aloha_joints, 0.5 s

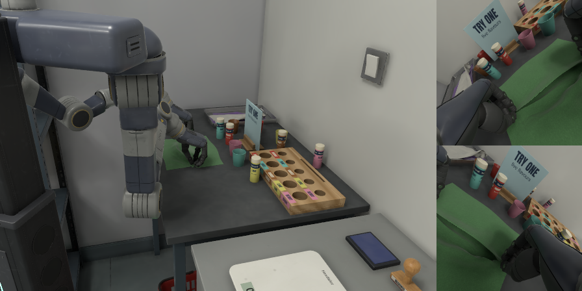R joints -30 6 14 107 -39 -93 62, 439 -222 877, 7 -4 -100, 57 -82 7, 0, tips 15 33 124, 21 45 124, 4 45 124, -12 47 122, -28 49 109. L joints -19 55 -11 36 37 -62 -46, 606 -117 877, -1 -6 -100, -42 90 -5, 0, tips 15 -40 123, 21 -52 126, 4 -51 124, -13 -48 122, -28 -50 110. Torso joints 623. Base. Camera -564 -559 1451, 87 22 -44, 26 -96 3
[-0.337, 0.959, -0.183, 0.633, 0.653, -1.085, -0.801, 0.00, 0.015, -0.040, 0.123, 0.021, -0.052, 0.126, 0.004, -0.051, 0.124, -0.013, -0.048, 0.122, -0.028, -0.050, 0.110, -0.520, 0.097, 0.242, 1.869, -0.684, -1.632, 1.087, 0.00, 0.015, 0.033, 0.124, 0.021, 0.045, 0.124, 0.004, 0.045, 0.124, -0.012, 0.047, 0.122, -0.028, 0.049, 0.109, 0.623, 0.000, 0.000, 0.000]

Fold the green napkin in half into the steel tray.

[-0.328, 0.956, -0.180, 0.702, 0.649, -1.130, -0.764, 0.00, 0.016, -0.047, 0.121, 0.020, -0.046, 0.123, 0.004, -0.050, 0.124, -0.013, -0.048, 0.121, -0.028, -0.050, 0.110, -0.530, 0.112, 0.228, 1.919, -0.712, -1.676, 1.070, 0.00, 0.016, 0.045, 0.121, 0.020, 0.041, 0.122, 0.004, 0.044, 0.123, -0.012, 0.047, 0.122, -0.028, 0.050, 0.109, 0.623, 0.000, 0.000, 0.000]
